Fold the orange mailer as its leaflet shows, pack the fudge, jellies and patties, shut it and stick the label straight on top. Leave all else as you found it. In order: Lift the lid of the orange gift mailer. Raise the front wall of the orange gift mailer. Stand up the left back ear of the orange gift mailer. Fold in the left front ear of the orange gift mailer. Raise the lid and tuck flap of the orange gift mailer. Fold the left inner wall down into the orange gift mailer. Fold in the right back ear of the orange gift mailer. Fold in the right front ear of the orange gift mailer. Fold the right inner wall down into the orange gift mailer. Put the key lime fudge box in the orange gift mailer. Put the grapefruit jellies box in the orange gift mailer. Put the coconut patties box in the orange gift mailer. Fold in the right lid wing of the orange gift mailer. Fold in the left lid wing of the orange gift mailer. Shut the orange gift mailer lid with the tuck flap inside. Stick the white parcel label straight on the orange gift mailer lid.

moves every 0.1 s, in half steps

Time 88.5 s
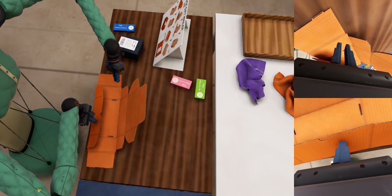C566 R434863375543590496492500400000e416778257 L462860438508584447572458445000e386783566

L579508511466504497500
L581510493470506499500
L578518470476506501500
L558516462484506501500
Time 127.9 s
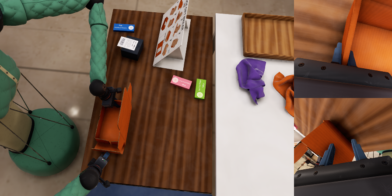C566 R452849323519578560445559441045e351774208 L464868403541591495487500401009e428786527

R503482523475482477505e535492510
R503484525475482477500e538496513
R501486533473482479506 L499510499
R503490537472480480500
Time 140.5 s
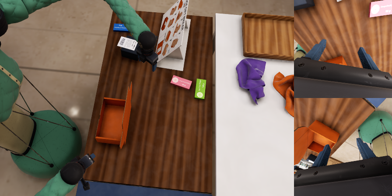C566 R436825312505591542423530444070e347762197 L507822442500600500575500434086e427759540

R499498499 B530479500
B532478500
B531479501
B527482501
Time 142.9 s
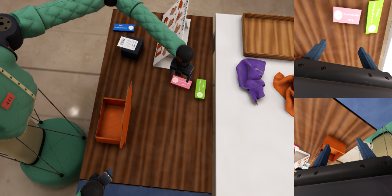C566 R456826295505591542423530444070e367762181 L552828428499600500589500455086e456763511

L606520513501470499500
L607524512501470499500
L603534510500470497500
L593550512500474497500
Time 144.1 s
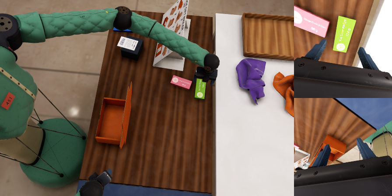C566 R456825295505591542423530444070e366761181 L585850431500600500598500483086e470772482

L499514501500500500497
L499542501
L497564503
L497564500
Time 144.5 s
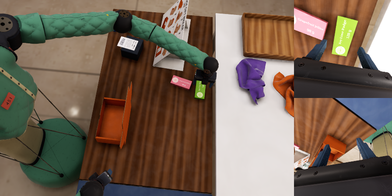C566 R456825295505591542423530444070e366761181 L586858431500600500598500483083e470776479

L497558503
L497554503
L497542503
L496522501
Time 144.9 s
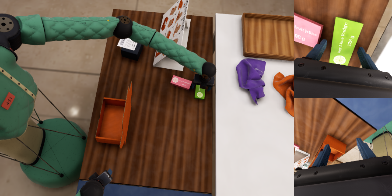C566 R456825295505591542423530444070e366761181 L585870431500600500599500483083e470781475

hold
L499496501
L499496501500500500496
hold
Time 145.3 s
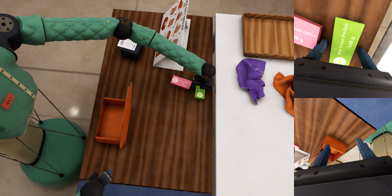C566 R456825295505591542423530444070e366761181 L585871431500600500598500483083e470781474

hold
L497498503500500500496
hold
L497496503499500499496
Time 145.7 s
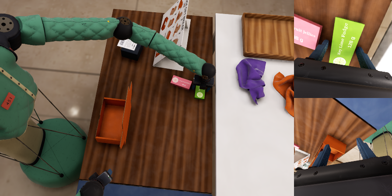C566 R456825295505591542423530444070e366761181 L585871431500600501598500483075e470781474

hold
L497496503500500500496
hold
L497496500500500500496
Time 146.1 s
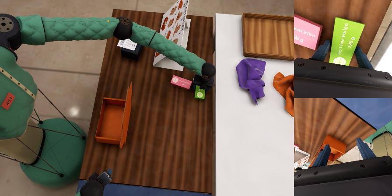C566 R456825295505591542423530444070e366761181 L585871431500600500598500483067e470781475

hold
L499498501500500500496
hold
L496496501500500500496
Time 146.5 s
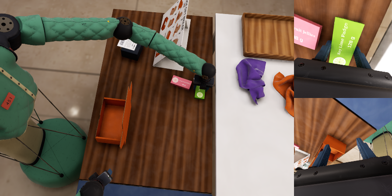C566 R456825295505591542423530444070e366761181 L586871431500600500598500483059e470781474

L496496501
L499496501499500499496
L499496501
L497496503500500500500
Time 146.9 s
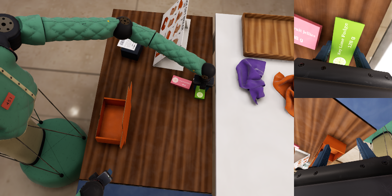C566 R456825295505591542423530444070e366761181 L585871431500600500598500483058e470781475

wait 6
L497494503
hold
L497494503
hold
hold
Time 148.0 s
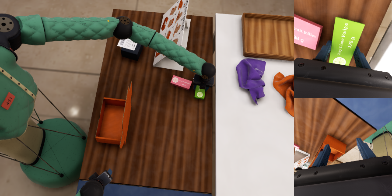C566 R456825295505591542423530444070e366761181 L585871431500600500598500483058e470781475

L493450501
L483408503
L458400508
L426420511
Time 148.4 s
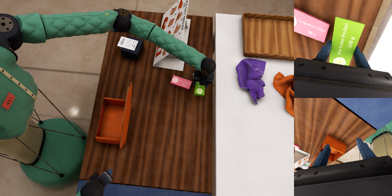C566 R456825295505591542423530444070e366761181 L581857432501600501598499483058e468775485

L408434513
L401442511
L398446511
L398448511
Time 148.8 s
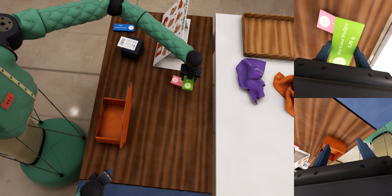C566 R456825295505591542423530444070e366761181 L562844434501600501598499483058e458770506

L400450512
L400448512499498501500e462478558
L397446512
L398446511
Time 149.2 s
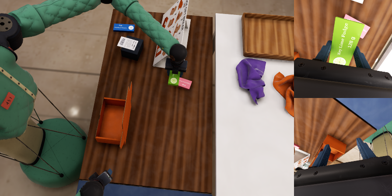C566 R456825295505591542423530444070e366761181 L541834436501600500599499483058e447764521

L397446512
L400448512
L400448512500498503500
L398448511
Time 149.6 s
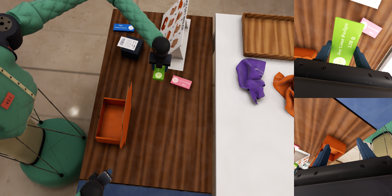C566 R456825295505591542423530444070e366762181 L520823438501600500599499484058e436760533

L398446511
L400450510e459474538
L394458510499498501500
L391468507
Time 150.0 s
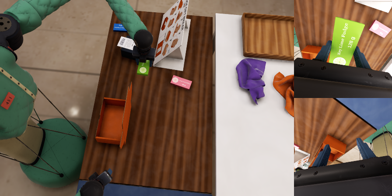C566 R456825296505591542423530444070e367762181 L498814440501600500599499485058e425755543

L388478498
L390490488
L390510483
L397526481
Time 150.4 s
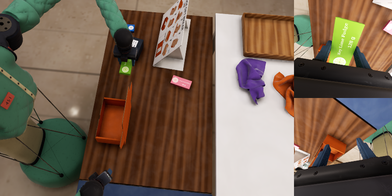C566 R456825296505591542423530444070e367762181 L476812438501600500599499485058e416754549

L408540464499498501500e500516497
L425548448e528522477
L455548426
L478546407
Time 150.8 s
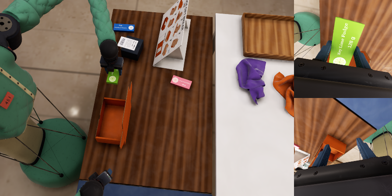C566 R456825296505591542423530444070e367762181 L460822427500600500599500486058e420759546

L492542398500498500500
L493544397
L495542401
L492540401e578548408
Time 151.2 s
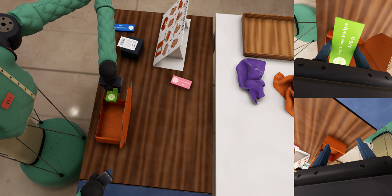C566 R456826295505591542423530444070e367762181 L460832405500600500599500487058e438771529

L493540402
L493540402
L495542401
L493538408
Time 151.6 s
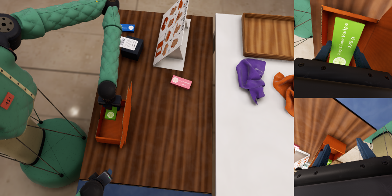C566 R456825295505591542423530444070e367762181 L459842383500600500599500487058e452781509

L494522443
hold
hold
L497496506
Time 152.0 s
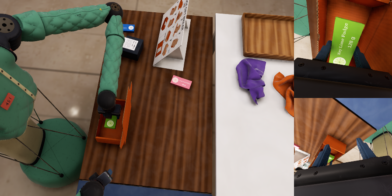C566 R456825295505591542423530444070e367762181 L458845376500600500599500487058e455785502

hold
hold
L500498500
L501500501
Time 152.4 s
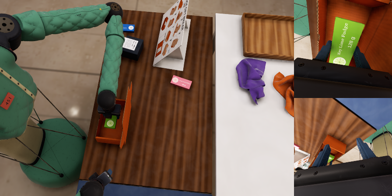C566 R456825295505591542423530444070e367762181 L459845376500600500599500487058e455785502

hold
hold
L499496501
hold
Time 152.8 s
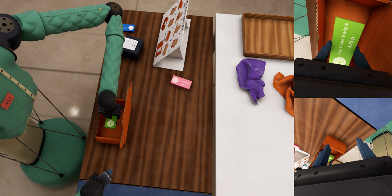C566 R456825295505591542423530444070e367762181 L459845376500600500599500487058e455785502

L500518500500498500500
L500556500e496524490
L501584499500498500500e492536489
L501588499e489540489
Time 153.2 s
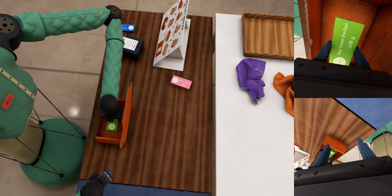C566 R456825295505591542423530444070e367762181 L460858375500600500599500488058e454789501

L500576500e489536489
L499558501e492528491
L499536501500500500518e494518494
L500514503e499508496
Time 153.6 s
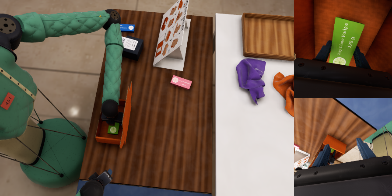C566 R456825295505591542423530444070e367762181 L460870375500600501599500488068e452795499

Le501502496
hold
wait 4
L497496503
hold
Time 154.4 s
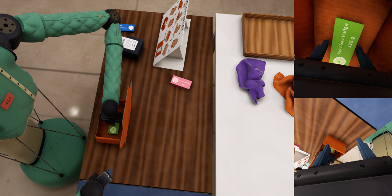C566 R456825295505591542423530444070e367762181 L460870375500600501599500488076e452795499

hold
hold
L494452503
L492404503
L492382503
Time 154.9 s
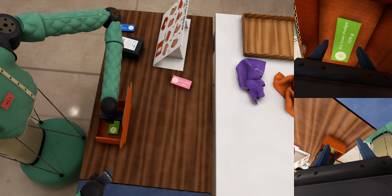C566 R456825295505591542423530444070e367762181 L459860376500600500599500488076e453792501

L490390507500498500500
L494408534497496500500
L498432566497494500500e476450564
L503458596499492501500
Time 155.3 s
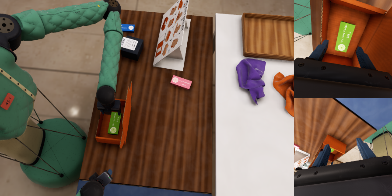C566 R456826295505591542423530444070e367762181 L458841382501600499600499491076e452782509

L505476610499490501503
L504488612497490500500
L507488612497490500500
L507488609497490500500
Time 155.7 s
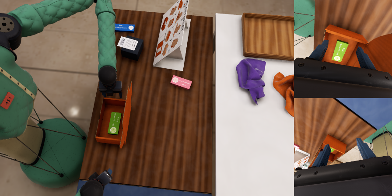C566 R456825296505591542423530444070e367762181 L459837406500600497600500498076e435773531

L510488612499488501504
L520488608499484501500e419454572
L535488600500478500500
L561486578500470500500
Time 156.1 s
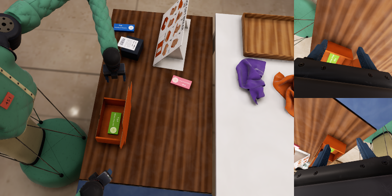C566 R456825295505591542423530444070e367762181 L464835429500600496599500510080e417764547

L580486553501464501500
L595488527503462500500
L598490510503462500500
L598490502504462501500e555510462
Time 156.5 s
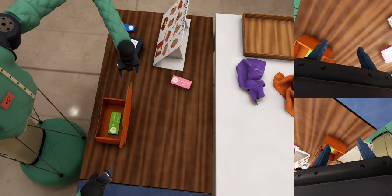C566 R456825296505591542423530444070e367762181 L483833436500600497593501537080e418763546

L599490500506460500500e561508456
L600492502504462499500e558508456
L605496503503462497500e558512453
L610498503504462496500e561514448
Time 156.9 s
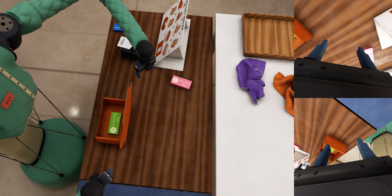C566 R456825296505591542423530444070e367762181 L505832437500600500578500562080e429764538

L609500502506464497503e561514445
L613504503504464496500
L612508505504466496500
L609508504506468494500
